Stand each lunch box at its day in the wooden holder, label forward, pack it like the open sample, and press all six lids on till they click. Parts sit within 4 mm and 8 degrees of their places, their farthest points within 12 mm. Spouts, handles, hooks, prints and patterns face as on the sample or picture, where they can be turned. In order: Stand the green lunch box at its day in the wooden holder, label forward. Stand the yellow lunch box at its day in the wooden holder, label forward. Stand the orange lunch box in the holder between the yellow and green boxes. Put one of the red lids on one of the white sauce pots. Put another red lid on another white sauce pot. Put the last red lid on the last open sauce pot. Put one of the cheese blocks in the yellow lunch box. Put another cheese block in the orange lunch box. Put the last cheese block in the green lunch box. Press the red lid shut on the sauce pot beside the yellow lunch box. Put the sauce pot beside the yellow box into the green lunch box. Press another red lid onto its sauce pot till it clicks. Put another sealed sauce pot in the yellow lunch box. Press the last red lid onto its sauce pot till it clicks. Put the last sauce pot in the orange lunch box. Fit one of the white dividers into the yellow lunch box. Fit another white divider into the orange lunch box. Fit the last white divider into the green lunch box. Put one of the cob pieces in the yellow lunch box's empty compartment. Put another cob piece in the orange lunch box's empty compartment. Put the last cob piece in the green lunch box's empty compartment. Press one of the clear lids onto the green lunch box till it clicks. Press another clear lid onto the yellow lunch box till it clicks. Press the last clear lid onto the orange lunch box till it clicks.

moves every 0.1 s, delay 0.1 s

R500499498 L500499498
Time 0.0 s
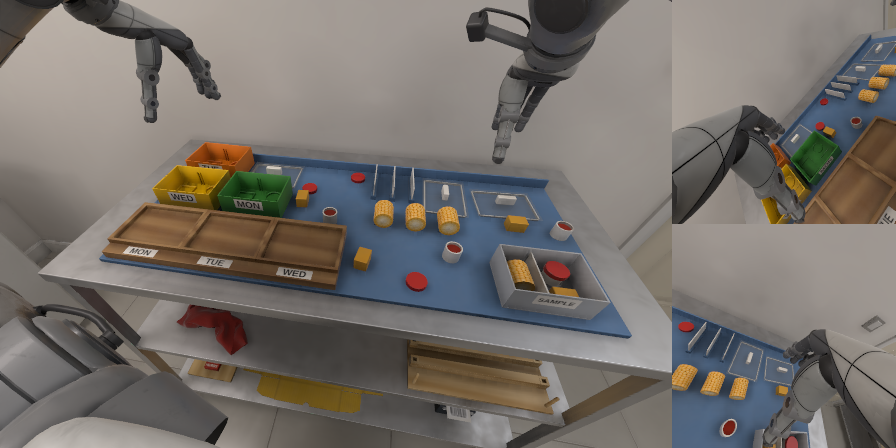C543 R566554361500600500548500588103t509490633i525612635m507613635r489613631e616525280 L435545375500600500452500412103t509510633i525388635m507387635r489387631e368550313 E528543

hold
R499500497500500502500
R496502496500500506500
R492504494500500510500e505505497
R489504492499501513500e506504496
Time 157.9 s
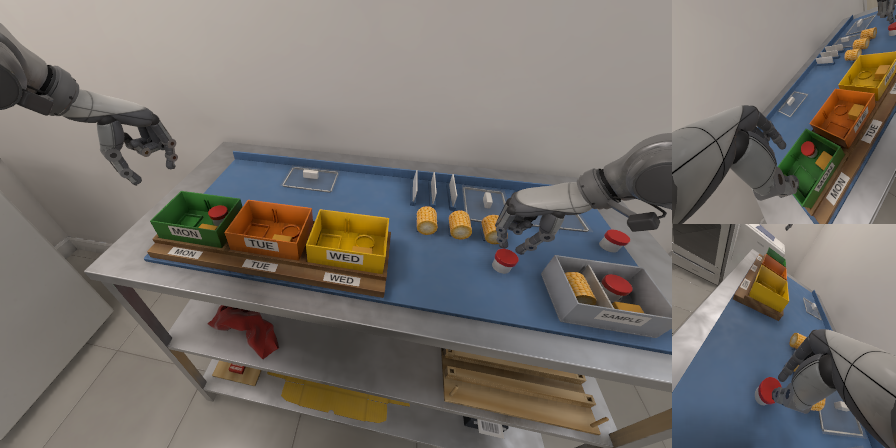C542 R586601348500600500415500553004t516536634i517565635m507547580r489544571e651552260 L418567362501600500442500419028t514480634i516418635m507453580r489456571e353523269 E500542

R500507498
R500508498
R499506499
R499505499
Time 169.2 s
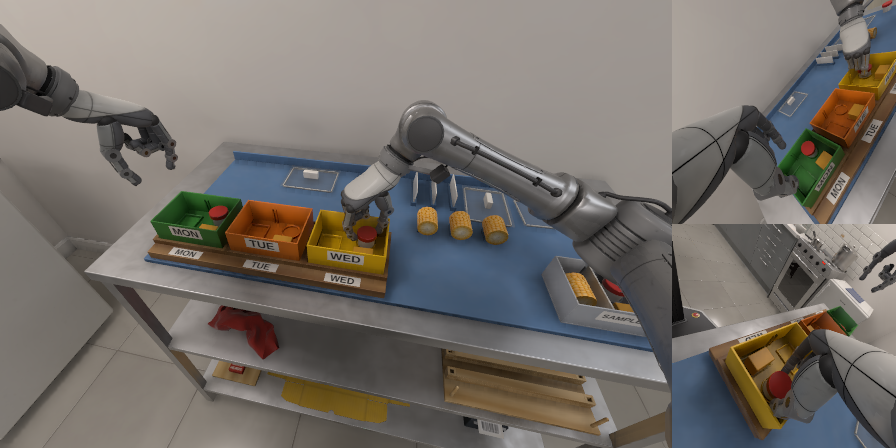C542 R515604359509600501403509477025t514521634i516577635m507548568r489546560e604572319 L418568362501600500442501419028t514480634i516418635m507453580r489456571e354522268 E500542

Ri500501500
Rt499496500i500503500
hold
Rt499496500
hold
Rt499497500
hold
Rt499496500
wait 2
R502491499
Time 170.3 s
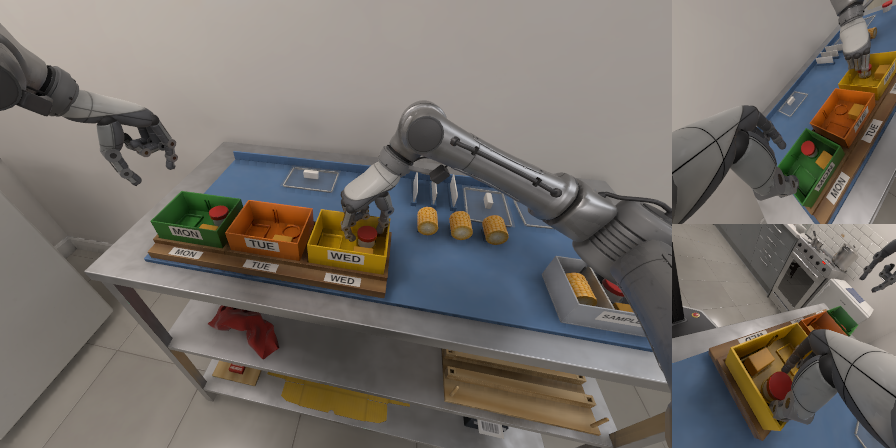C542 R515604359509600502403509477029t513519634i516580635m507548568r489546560e604572319 L418568362501600500442501419028t514480634i516418635m507453580r489456571e354522268 E500542

R502481499t499496499
R502469499t500498500m500500501
R504463499t501503500i500498500m500499512r500497511
R522472500500504501500t501507500i500495500
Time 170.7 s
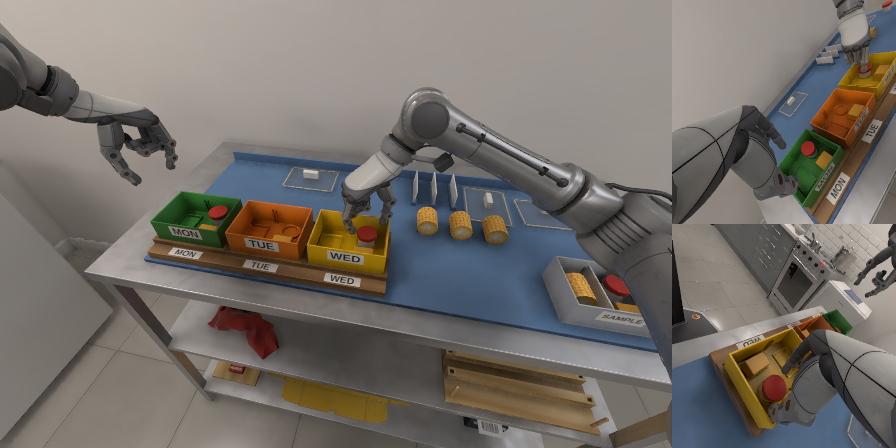C542 R515597359509600502403509477033t513515634i516580635m507548568r489546560e603568320 L418568362501600500442501419028t514480634i516418635m507453580r489456571e353522268 E500542

R542488500500507501500t502510500i500492500e531491483
R555498500500508501500t502511500i500490500
R557502501500509501500t502510500
R555504501499509501500t501509501i500495500
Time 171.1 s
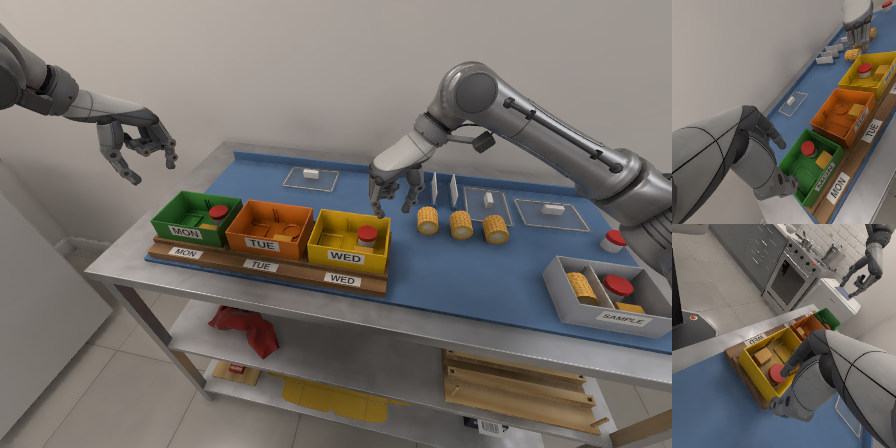C542 R530589359508600502401508485018t514525634i516572636m507547580r489543571e615563314 L418567362501600500442501419028t514480634i516418635m507453580r489456571e354522268 E500542

R555504500499509501500t500501500i500496499
R555504500500509500500t500509497i502487496m500500498r500500498
R555504500500509500500t500502500i500498500m499500500r500501500
R555504501500509501500t500501500i500502501r500500501
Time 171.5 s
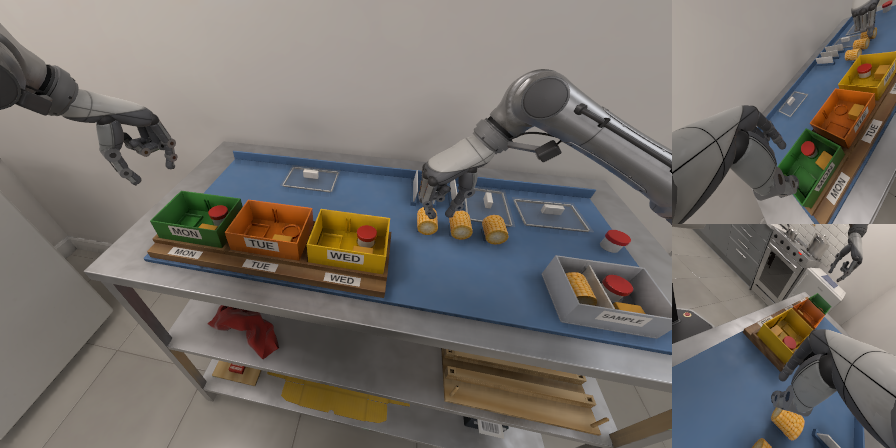C542 R554591360506600500400506499006t516533634i517563634m507547579r489543571e630563300 L418567362501600500442501419028t514480634i516418635m507453580r489456571e353522268 E500542

R555504501500509501500t500509498i501494498m500500499r500500499
R555504501500509500500t500499501i500502501m500500501r500500501e519490473
R555504501499509500500t500501500i500501500r500500501
R554503500500509500500t500509497i501492497m500500499r500500498
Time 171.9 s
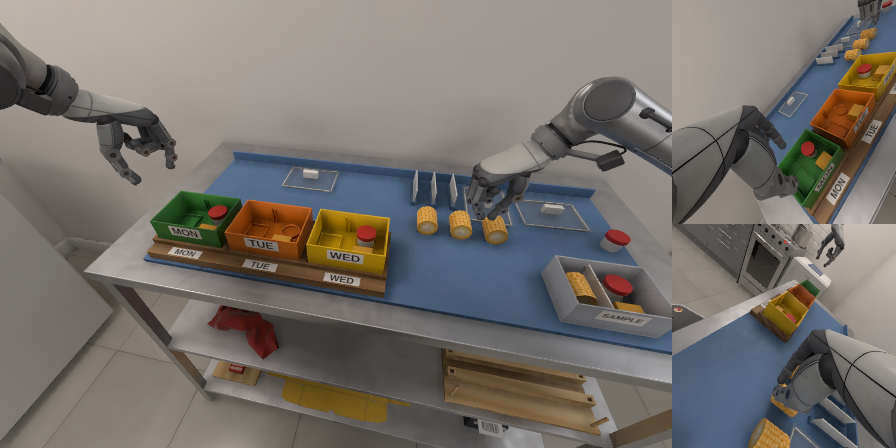C542 R578593361504600500401504512000t517539633i518559634m507547579r489544570e640560286 L418567362501600500442501419028t514480634i516418635m507453580r489456571e353522268 E500542

R554503500500509500500t500499501i499503501m500499500r500499500
R555504500500509500500r500500501
R555504500501509501500t499494502m500500501
R554504500501509500500
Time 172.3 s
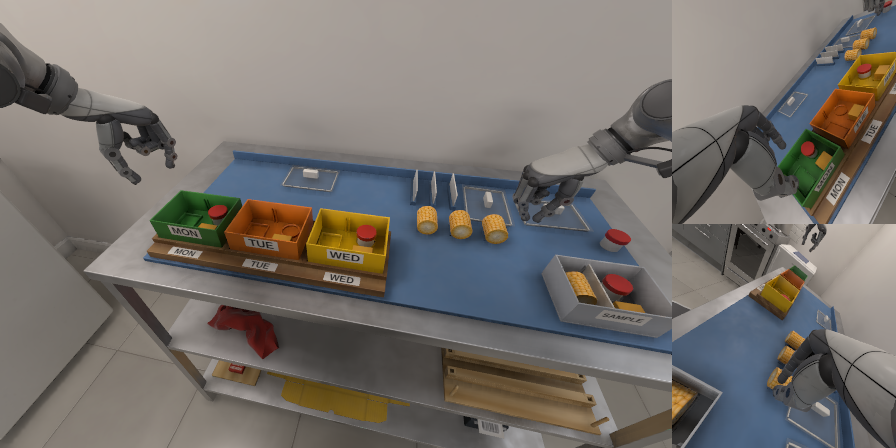C542 R602595361503600499403503526000t517538634i517563635m507547580r489543571e646557275 L418567362501600500442501419028t514480634i516418635m507453580r489456571e353522268 E500542

R554503501500509500500
R553503501500509500500
R553504500500509500500e502495495
R552503500500509500500
